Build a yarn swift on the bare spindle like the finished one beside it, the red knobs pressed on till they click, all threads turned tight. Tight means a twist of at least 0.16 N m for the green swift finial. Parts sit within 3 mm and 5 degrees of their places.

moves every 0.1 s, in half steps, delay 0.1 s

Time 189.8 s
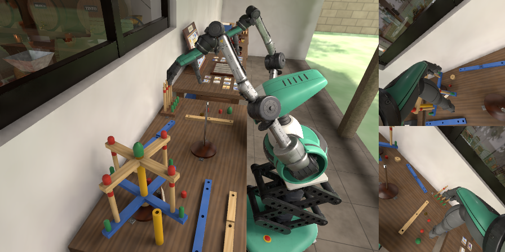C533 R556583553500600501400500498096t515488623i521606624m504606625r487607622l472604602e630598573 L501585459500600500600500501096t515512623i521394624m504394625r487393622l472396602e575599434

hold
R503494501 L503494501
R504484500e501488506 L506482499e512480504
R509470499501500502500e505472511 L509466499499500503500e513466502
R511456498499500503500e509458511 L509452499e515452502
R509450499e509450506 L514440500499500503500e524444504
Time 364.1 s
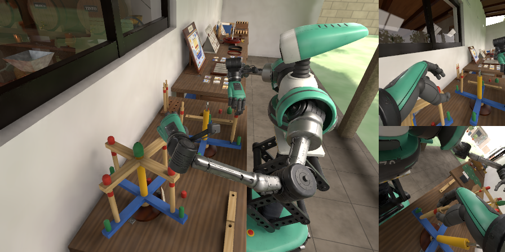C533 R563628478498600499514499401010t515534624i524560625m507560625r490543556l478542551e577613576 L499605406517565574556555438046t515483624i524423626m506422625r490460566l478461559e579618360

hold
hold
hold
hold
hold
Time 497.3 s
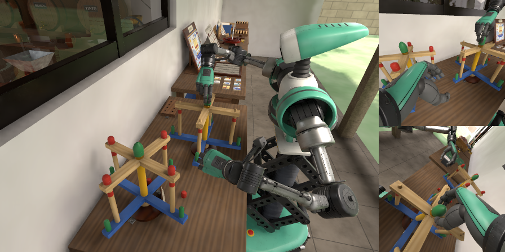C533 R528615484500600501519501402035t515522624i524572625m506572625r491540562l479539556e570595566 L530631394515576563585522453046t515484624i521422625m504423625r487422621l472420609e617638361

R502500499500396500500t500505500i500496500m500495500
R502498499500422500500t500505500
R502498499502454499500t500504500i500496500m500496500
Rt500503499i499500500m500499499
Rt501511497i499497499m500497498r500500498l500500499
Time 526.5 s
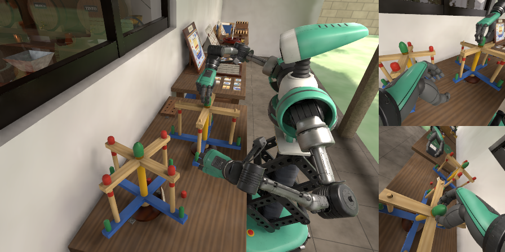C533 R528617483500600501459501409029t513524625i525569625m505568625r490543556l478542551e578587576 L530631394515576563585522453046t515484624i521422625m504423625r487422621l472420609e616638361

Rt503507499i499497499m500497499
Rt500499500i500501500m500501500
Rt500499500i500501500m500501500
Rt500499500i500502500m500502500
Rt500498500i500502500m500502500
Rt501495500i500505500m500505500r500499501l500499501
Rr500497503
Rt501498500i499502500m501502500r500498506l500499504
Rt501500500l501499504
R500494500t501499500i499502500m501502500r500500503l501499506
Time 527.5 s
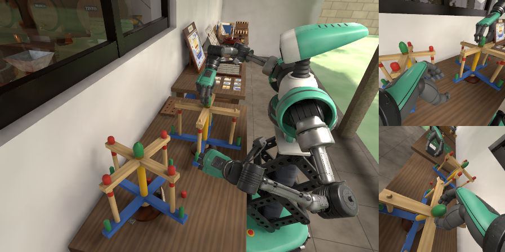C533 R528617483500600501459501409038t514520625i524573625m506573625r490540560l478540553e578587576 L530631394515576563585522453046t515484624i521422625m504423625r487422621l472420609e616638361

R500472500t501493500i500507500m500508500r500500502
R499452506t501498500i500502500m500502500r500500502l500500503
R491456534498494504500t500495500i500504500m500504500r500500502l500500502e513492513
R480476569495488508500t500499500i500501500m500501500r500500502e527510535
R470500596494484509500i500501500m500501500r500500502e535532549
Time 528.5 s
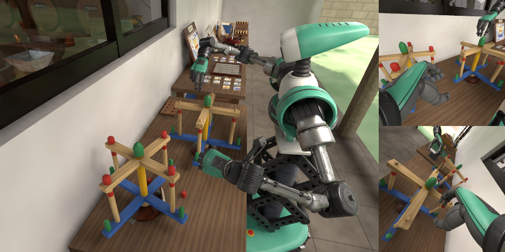C533 R517615517488599490479488403043t515518625i524576625m506576625r490540566l478539559e590596590 L530631394515576563585522453046t515484624i521422625m504423625r487422621l472420609e617637361

R473532609494482509500t500506499i500497499m500496499
R482538608494484506500t501512498i499493499m500493499r500500497l501500498
R499546604496484505500t500502500i500498500m500499500r499500500l501500500
R515554599497486502500t500497501i500501501r500500501l500500501e534520521
R533562588502490499500e544516525
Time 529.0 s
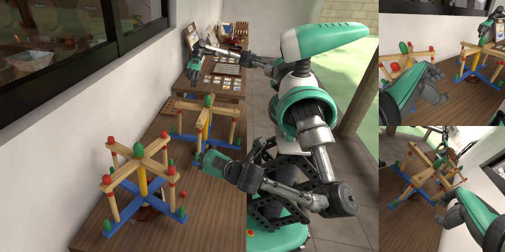C533 R514624542485597483493482402030t515526624i523571625m506571625r490540565l479539558e597604595 L530631394515576563585522453046t515484624i521422625m504423625r487422621l472420609e617637361

R548566576505492497500e552514527
R561570563507494496500t500498500
R569570554507496493500
R573572549509496492500
R573572549509498492500
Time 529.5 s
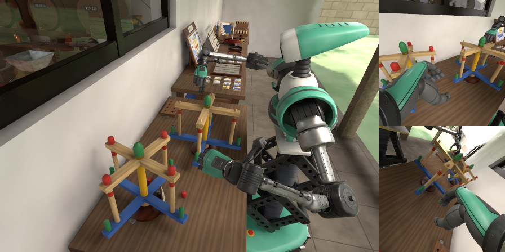C533 R528642560489598486498486401038t515520625i524573626m506573625r490540566l478539560e613607602 L530631394515576563585522453046t515484624i521422625m504423625r487422621l472420609e617637361

R575572548507498493500
R575570548507498493500
R574570546509498492500
R572570547509498492500
R572570547510498494500
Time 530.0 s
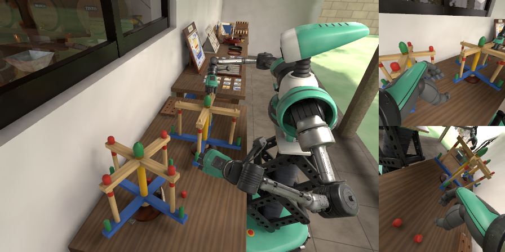C533 R547661573495600494499494400038t515520625i524573626m506573625r490540566l478539560e629607605 L530631394515576563585522453046t515484624i521422625m504423625r487422621l472420609e617637361

R568568545508498495500
R558554537506498494500
R542538526504498495500
R521520515
R506508506502500499500
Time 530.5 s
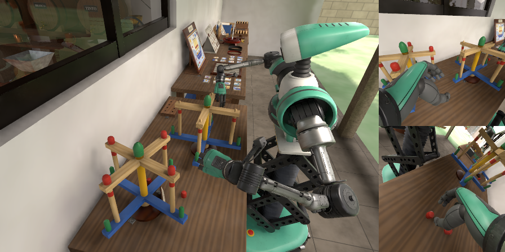C533 R562675582500600499500499400038t515520625i524573626m506573625r490540566l478539560e638606605 L530631394515576563585522453046t515484624i521422625m504423625r487422621l472420609e617637361

R500500500
hold
R500502500
R497522502
R494544501t500503500i500497500m500498500
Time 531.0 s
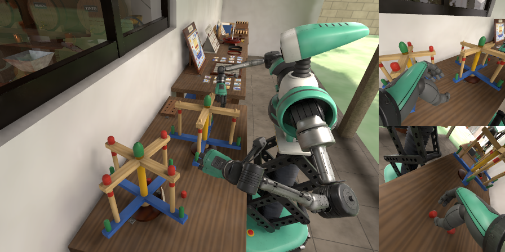C533 R562676582500600500500500400038t515520625i524573626m506573625r490540566l478539560e637606605 L530631394515576563585522453046t515484624i521422625m504423625r487422621l472420609e617637361

R494554501500498500500t500504499i500497499m500499500r500500499
R497550499t501511498i500494499m500496499r500500498l501500498
R500530500t500501500i500499500m500499500r499500500l501500500
Rt500506499i500496499m500497499r500500499l500500499
R500498500t499496501i500502500m500500501r500500501l500500501
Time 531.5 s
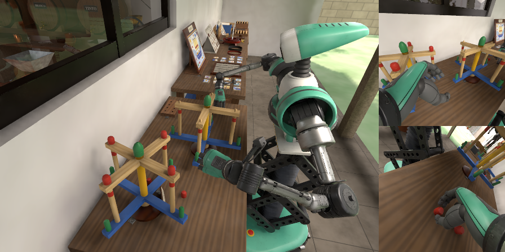C533 R561687583500600500501500400028t515526624i524569625m506571625r490540565l479539559e634609605 L530631394515576563585522453046t515484624i521422625m504423625r487422621l472420609e617637361

Rt500500501i500498501m500499501
Rt500501501i500498501m500494501
Rt500504500i500496500m500495500
Rt500505500i500493500m500494500
Rt500501500i500499500m500499500
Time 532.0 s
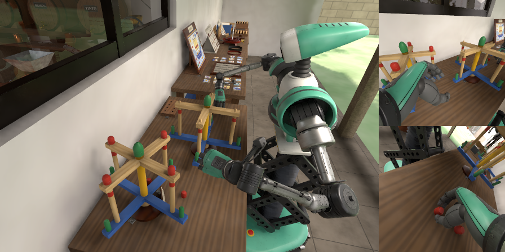C533 R561686583500600500501500400022t515528624i524566625m506565625r490540566l479539560e634609605 L530631394515576563585522453046t515484624i521422625m504423625r487422621l472420609e617637361

Rt500506499i500497499m500497499r500500499l500500499
Rt501513496i499494498m500494497r500500497l500500497
Rt502520493i499491497m499490496
R500498500t502518494r500500497l501500497
R500488500i499491497m499490496r500500497l501501498
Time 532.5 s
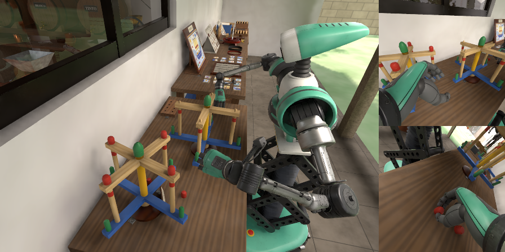C533 R561686583500600500501500400016t515533624i524563625m506564625r490540563l478539557e634609605 L530631394515576563585522453046t515484624i521422625m504423625r487422621l472420609e617637361

R500476500i498490497l501501498
R500470500r500500497l500501498
R500474500r500500497l500500498
R500484500
Rt501517494m501492497r500501497l500501498
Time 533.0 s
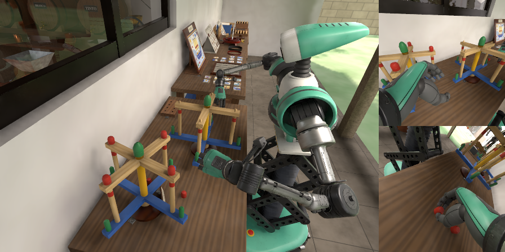C533 R561681583500600500501500400015t515532624i524563625m505562625r490540559l479540554e636608605 L530631394515576563585522453046t515484624i521422625m504423625r487422621l472420609e617637361

R500498500
hold
R500496496499500498500r500501499l500501499
R498480482497500495500
R495458465493500488500
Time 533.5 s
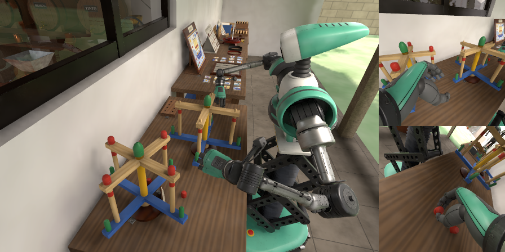C533 R561679581501600499501499400015t515532624i524563625m506563625r490541557l478542552e635608605 L530631394515576563585522453046t515484624i521422625m504423625r487422621l472420609e617637361

R492436446488500481500r499501499l500500499e474496500
R491422433486498478500
R491414428483498477500
R492414427482496476500
R489414426481496474500
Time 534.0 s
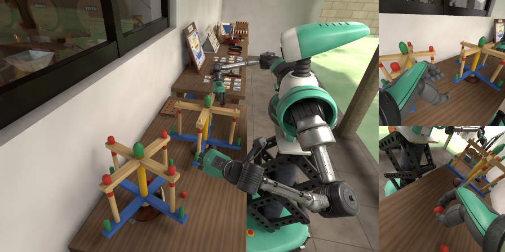C533 R560659564520597487502486401015t515532624i524563625m506563625r490542556l478542551e627608605 L530631394515576563585522453046t515484624i521422625m504423625r487422621l472420609e617637361

R489414426481496474500
R489416426482496476500
R491416425483494477500
R490416424485494479500e447496486
R490420419487496482500e448492485
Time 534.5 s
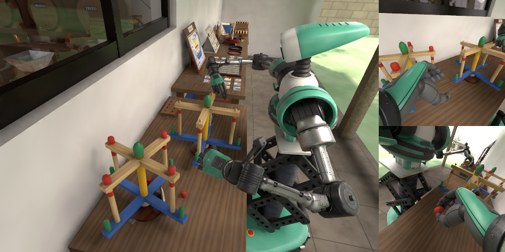C533 R558639547539589476502473404015t515532624i524563625m506563625r490542556l478542551e614609602 L530631394515576563585522453046t515484624i521422625m504423625r487422621l472420609e617637361

R486434410498504501500e462490488
R486450398508512521500e477484493
R491462390516516530500e480478494
R500470387519514531500e473476491
R508474384519512526500e462476484
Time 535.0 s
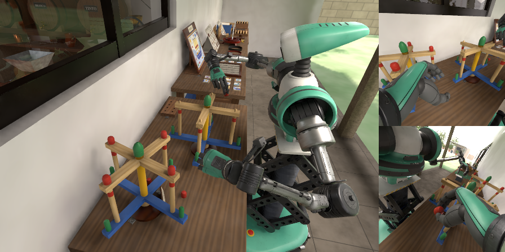C533 R555625521529593478498478403015t515532624i524563625m506563625r490542556l478542551e605604599 L530631394515576563585522453046t515484624i521422625m504423625r487422621l472420609e617637361

R512474384517510523500e449472475
R515474384515508521500e441464466
R517474383516506518500e432456455
R516472386516504518500
R517476391515504517500
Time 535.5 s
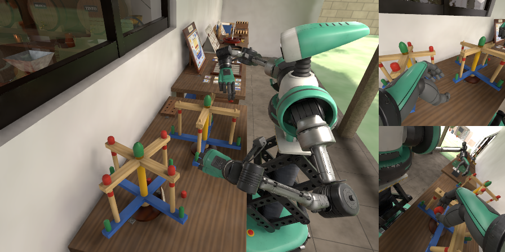C533 R558618492511599493495493400015t515532624i524563625m506563625r490542556l478542551e588594588 L530631394515576563585522453046t515484624i521422625m504423625r487422621l472420609e617637361

R512480410511504514500
R509486435509504511500
R505492466504502507500
hold
hold
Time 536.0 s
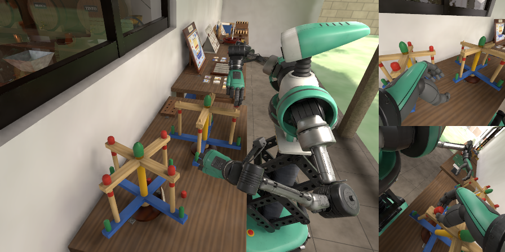C533 R561615475502600502493502400015t515532624i524563625m506563625r490542556l478542551e579586578 L530631394515576563585522453046t515484624i521422625m504423625r487422621l472420609e617637361

hold
hold
R500504500
R501508502
R499512503
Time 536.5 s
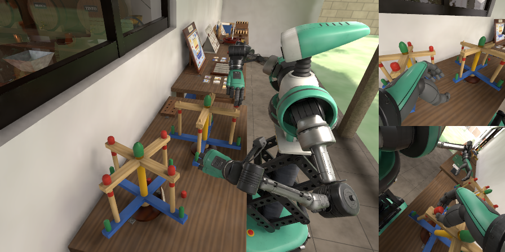C533 R560615475502600501493501400015t515532624i524563625m506563625r490542556l478542551e579587578 L530631394515576563585522453046t515484624i521422625m504423625r487422621l472420609e617637361

R499512503
R500512500e502500503
R500512500e502500503
R500512500t500516495r500501500e502500503
R500510500
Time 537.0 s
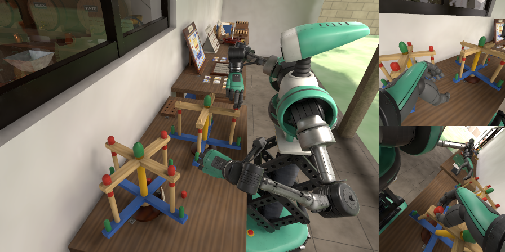C533 R560619476502600501493501400015t515532624i524562625m506563625r490542556l478542551e580587579 L530631394515576563585522453046t515484624i521422625m504423625r487422621l472420609e617637361

R500510500
R501508502
hold
hold
R500500500t501515495i499492497m500493497
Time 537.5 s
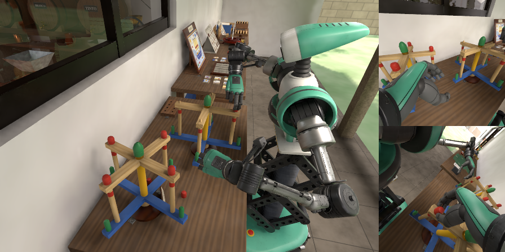C533 R561620476502600501493501400015t514532624i524562625m506563625r490543556l478542551e580588579 L530631394515576563585522453046t515484624i521422625m504423625r487422621l472420609e617637361

Rt501507498i499496499m500497499
Rt500499500i500501500m500501500
Rt500499500
Rt500498500i500502500m500502500
Rt500498500i500502500m500502500
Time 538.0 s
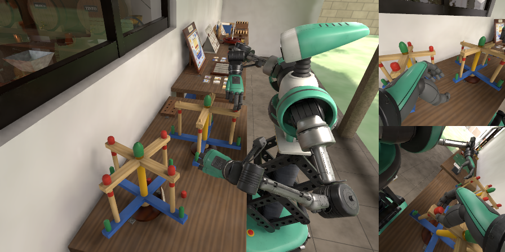C533 R560620476502600501493501400019t514530624i524564625m506565625r490543556l478542551e580588579 L530631394515576563585522453046t515484624i521422625m504423625r487422621l472420609e617637361

Rt500498500i500502500m500502500
Ri500502500
Rr500499502l500499501
R500482500t501493500i500506500m500506500r500498506l501498505
R500456500i500507500m500507500r500499505l500498504
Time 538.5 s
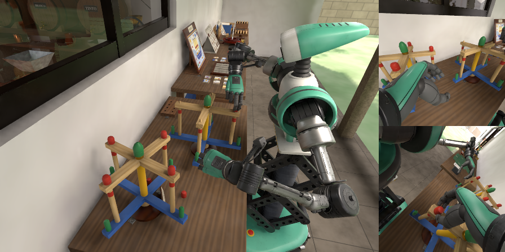C533 R560619476502600501493501400025t514527624i524567625m506567625r490542558l478541552e580587579 L530631394515576563585522453046t515484624i521422625m504423625r487422621l472420609e617637361

R489444521507510500500t501494500r500499503l501498506
R476448548514522500500t500497500r500498504
R464462574522534498500l501499504
R458478592526542496500e536466524
R454488600529546494500r500500502e533468519
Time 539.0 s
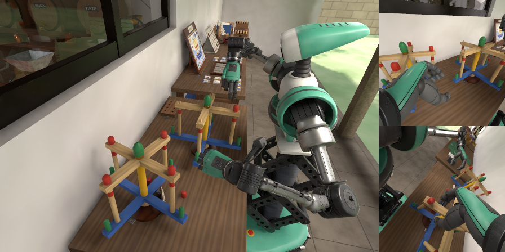C533 R554608490505599514471515405037t515521624i524573625m507573625r490539564l479539559e585580582 L530631394515576563585522453046t515484624i521422625m504423625r487422621l472420609e617637361

R454492600529546494500e531476519
R454500600525544491500r500501501e525488517
R457510602522542491500r500501501e524498520
R461522604516538492500e528508525
R468534604511534495500e535518533
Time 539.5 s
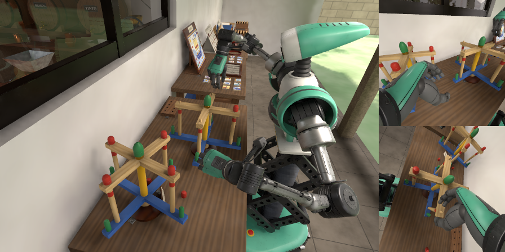C533 R543609517521593529441536428038t515521624i524573625m506573625r490540566l479539559e592577588 L530631394515576563585522453046t515484624i521422625m504423625r487422621l472420609e617637361

R474548601506530499500e543526539
R482558596501526502500
R489568589496522505500
R496574585494518509500
R499580581491516512500
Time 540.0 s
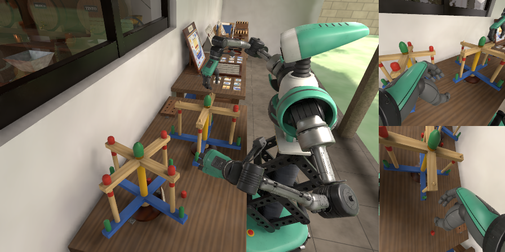C533 R539625541525594522425534443038t515521624i524573625m506573625r490540566l479539559e606587599 L530631394515576563585522453046t515484624i521422625m504423625r487422621l472420609e617637361

R500582580491514512500
R501582577491514512500
R501582577491514512500
R501582577491514515500
R502582579491514515500
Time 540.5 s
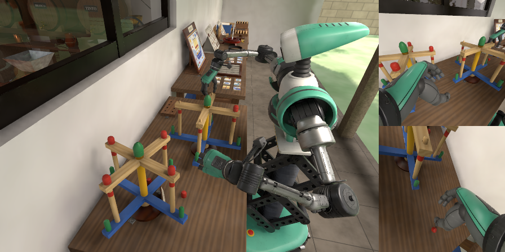C533 R539649562515598510414518452038t515521624i524573625m506573625r490540566l479539559e626598605 L530631394515576563585522453046t515484624i521422625m504423625r487422621l472420609e617637361

R502582579492514514500
R502582579492514514500
R501582577492512514500
R502580574492512514500
R501568563494512513500
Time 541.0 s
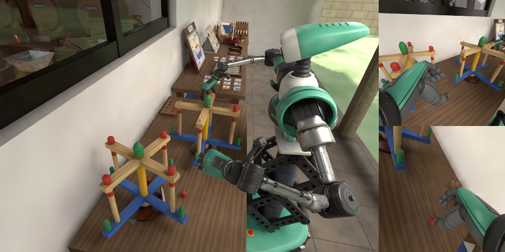C533 R538668580505600502408505461038t515521624i524573625m506573625r490540566l479539559e638602605 L530631394515576563585522453046t515484624i521422625m504423625r487422621l472420609e617637361

R502550548497510511500
R501528528
R500510512
hold
hold
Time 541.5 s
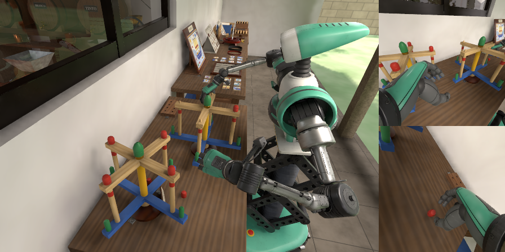C533 R538675587500600500406500465038t515521624i524573625m506573625r490540566l479539559e640603605 L530631394515576563585522453046t515484624i521422625m504423625r487422621l472420609e617637361

hold
hold
R499498498498500501500
R500498496
hold
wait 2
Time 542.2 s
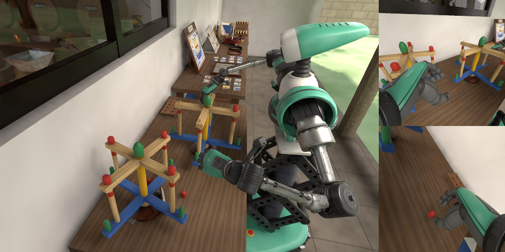C533 R538675586500600500406499465038t515521624i524573625m506573625r490540566l479539559e640603605 L530631394515576563585522453046t515484624i521422625m504423625r487422621l472420609e617637361

R501524502
R501548502t500502500i500498500m500498500
R501558502t500503500i500499500m500499500
R501550502502500499500t501509499i499496500m500496499r500500498l500501498
R502530499t500501500i499500500m500499500r500500501l500501500
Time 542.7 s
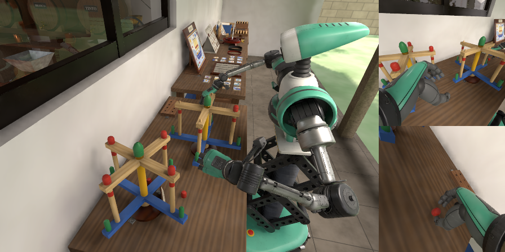C533 R538685587500600500406500465033t515524624i524571625m506572625r490540566l479539559e637605605 L530631394515576563585522453046t515484624i521422625m504423625r487422621l472420609e617637361

Rt500507499i500496499m500496499r500500499l500500499
Rt499497501i501500500m500500501r500500501l500500501
Rt500500501i501499501m500499501
Rt500502501i500494501m500496501
Ri500496500
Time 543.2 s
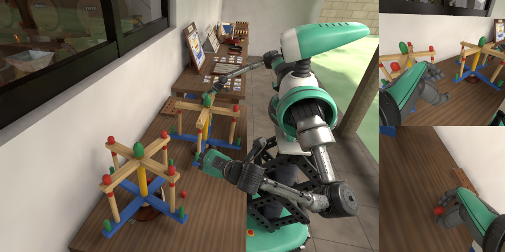C533 R539687587500600500406500465025t515527625i524567626m506568626r490540566l478539559e637605605 L530631394515576563585522453046t515484624i521422625m504423625r487422621l472420609e617637361

Rt500505500i500493500m500494500
Rt500501500i500498500m500499500
Rt500506498i499496499m500497499r500500499l501500500
Rt501513496i499493498m500494497r500500497l501500498
Rt502520493i498490497m499491496
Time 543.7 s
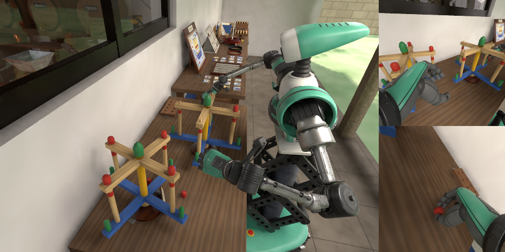C533 R539687587500600500406500465017t515531624i524563625m507564625r490540565l479539559e637605605 L530631394515576563585522453046t515484624i521422625m504423625r487422621l472420609e617637361

R500498500r500500497l501500497
R500488500m499491497r500500497
R500476500i499490497l501500498
R500470500r500500497l500500498
R498472501l500500498
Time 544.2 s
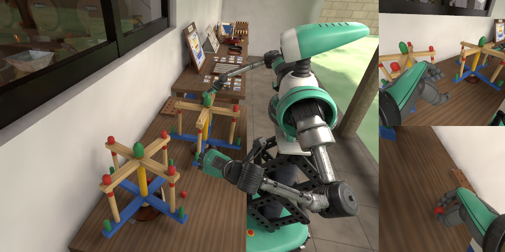C533 R538683587500600500406500465015t515532624i524563625m506563625r490540561l479539555e638604605 L530631394515576563585522453046t515484624i521422625m504423625r487422621l472420609e617637361

R500482500
Rr500501497l500501498
hold
hold
Rt501517495r500501499l500501498
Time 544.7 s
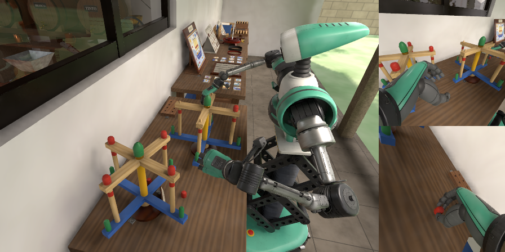C533 R538680587500600500406500465015t515532623i524563625m506563625r490541557l479540552e639604605 L530631394515576563585522453046t515484624i521422625m504423625r487422621l472420609e617637361

R500496496
R497480483499494498500
R494460464501488497500r499501499
R490440443502482496500
R489426429504478495500e476486503
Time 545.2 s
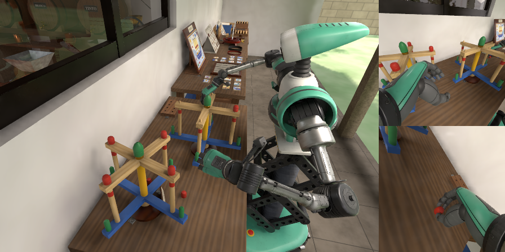C533 R537671578502600501410502456015t515532624i524562625m506563625r490542556l478541551e637604605 L530631394515576563585522453046t515484624i521422625m504423625r487422621l472420609e617637361

R487418423503474493500
R487414423503474493500
R489418422503474493500
R488416420502474496500
R488416420504474495500
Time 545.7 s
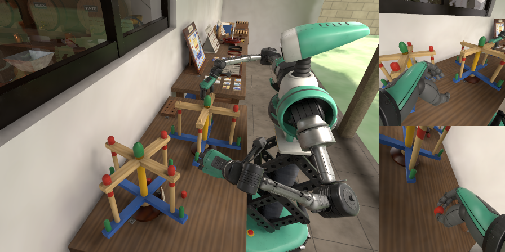C533 R535652560506600505422508438015t515532624i524562625m506563625r490542556l478541551e627600605 L530631394515576563585522453046t515484624i521422625m504423625r487422621l472420609e617637361

R488416420504474495500
R488416420504474495500e434464485
R487416423504474495500
R487414423504474495500
R488418420504474495500
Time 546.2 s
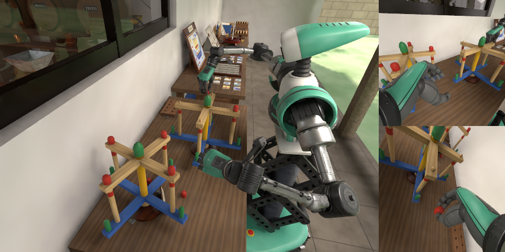C533 R532630540508599512439514422015t515532624i524562625m506563625r490542556l478541551e609591600 L530631394515576563585522453046t515484624i521422625m504423625r487422621l472420609e617637361

R490416419505474497500
R490416419505474497500
R491416421503474498500t502517494i498489496r500501499e435456449
R496424425502474499500e444456448
R514462447488472503500e481492484
